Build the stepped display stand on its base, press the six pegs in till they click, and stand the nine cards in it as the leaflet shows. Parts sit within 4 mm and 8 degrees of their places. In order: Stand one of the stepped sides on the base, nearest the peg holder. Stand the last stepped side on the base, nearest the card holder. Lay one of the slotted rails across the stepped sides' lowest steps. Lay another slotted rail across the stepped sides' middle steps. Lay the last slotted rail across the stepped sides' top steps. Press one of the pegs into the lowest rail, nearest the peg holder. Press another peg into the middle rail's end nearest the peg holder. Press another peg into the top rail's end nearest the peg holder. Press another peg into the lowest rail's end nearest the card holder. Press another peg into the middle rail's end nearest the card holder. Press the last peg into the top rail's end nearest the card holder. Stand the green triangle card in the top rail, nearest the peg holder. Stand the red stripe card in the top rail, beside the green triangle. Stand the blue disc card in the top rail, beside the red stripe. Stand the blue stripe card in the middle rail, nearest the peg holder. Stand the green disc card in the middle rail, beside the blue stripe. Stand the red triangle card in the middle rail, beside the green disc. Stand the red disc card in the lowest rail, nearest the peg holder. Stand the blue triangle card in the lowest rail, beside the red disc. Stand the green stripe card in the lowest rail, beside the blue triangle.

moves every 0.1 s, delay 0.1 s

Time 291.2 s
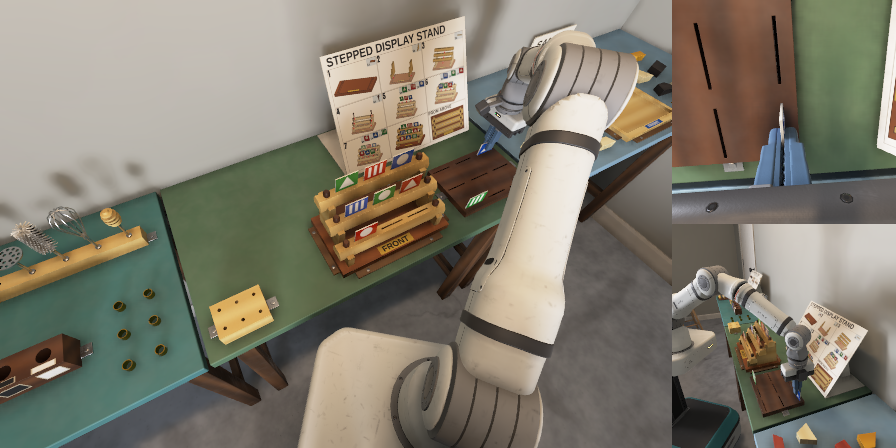C557 R607658418500600501453499588001e577561338

R495466493
R490459484
R482462472501500499500
R476471463
R472482457500500499500
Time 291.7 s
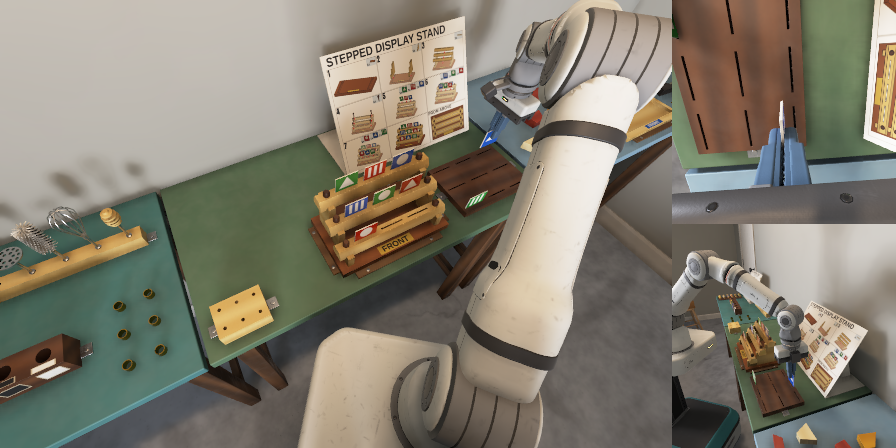C557 R603642412500600502453498588001e574548330

R471489454500500499500
R469494453500500498500
R467495454
R466497456500500499500
R464497458500500499500
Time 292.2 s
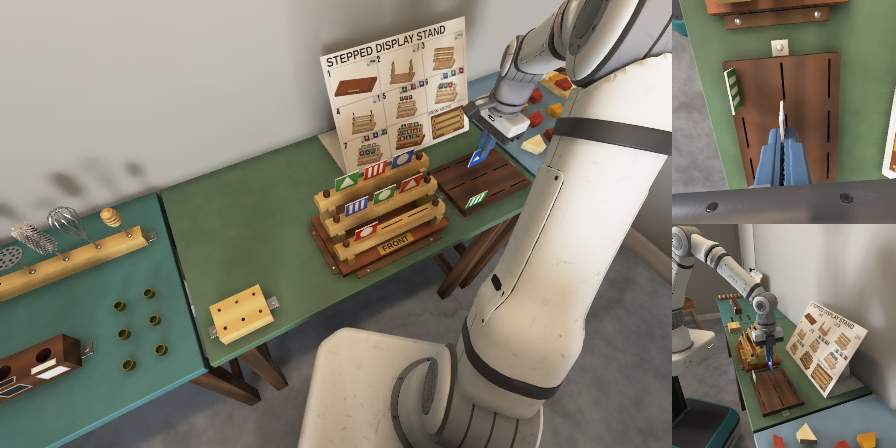C557 R587636387503600503453499588001e563529312

R461497460500501498500
R459497463
R457497466500500499500
R455497468501500499500
R453497469501500499500
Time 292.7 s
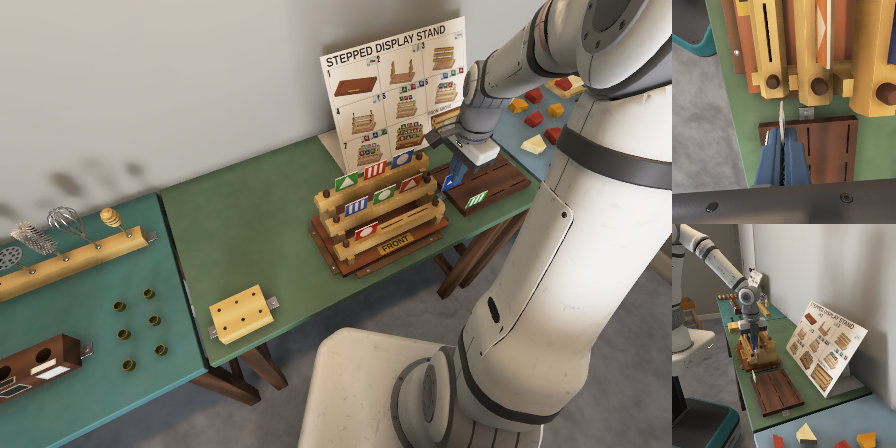C557 R566635367506600504453499588001e553519296

R452498471500500499500
R452499473500500499500
R453502474
R458506476500500500500
R465510480500500500500
